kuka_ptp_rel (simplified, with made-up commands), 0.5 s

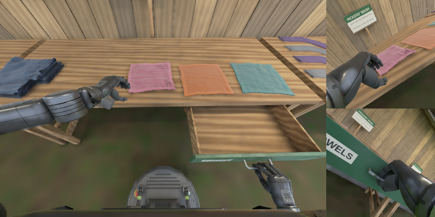R joints 28 86 -123 111 -92 -99 155, 202 -428 696, 74 -1 -67, 67 1 74, 0, tips 15 42 123, 21 53 125, 3 52 125, -13 57 122, -28 56 109. L joints 95 69 -93 139 27 -53 86, 471 161 908, 36 -29 -89, -90 12 -41, 38, tips 15 -20 124, 21 -73 125, 4 -73 125, -13 -74 121, -27 -76 109. Torso joints 191. Base. Head 0 47. Camera 146 -1 1262, 56 0 -83, 0 -100 0

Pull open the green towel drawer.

R: PTP_REL {A1 -1.56, A2 -0.62, A3 -0.87, A4 -0.59, A5 -0.66, A6 -2.36, A7 -0.09}
L: GRIP(37.6)
